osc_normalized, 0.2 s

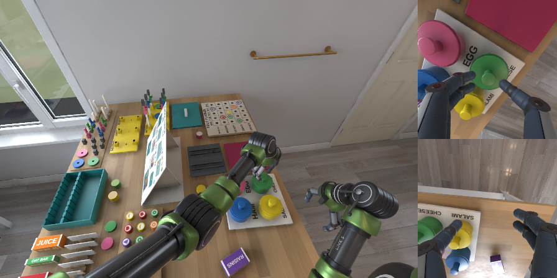R 401 -412 1008, 0 1 -100, -96 -29 0, 90, tips 0 -54 145, 12 53 146, -12 53 146. L 598 -271 975, -2 2 -100, 46 -89 -2, 41, tips 0 29 145, 12 -29 147, -12 -29 147. Base. Camera 115 -7 1691, 70 -3 -71, -5 -100 0

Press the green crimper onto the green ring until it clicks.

[0.000, 0.000, 0.000, 0.000, 0.000, 0.000, -0.42, 0.000, 0.000, 0.000, 0.000, 0.000, 0.000, 0.000, 0.000, 0.000, -0.045, 0.223, 0.131, 0.000, 0.000, 0.000, -0.13, 0.000, 0.080, 0.000, 0.000, -0.082, 0.000, 0.000, -0.082, 0.000, 0.000, 0.000, 0.000]
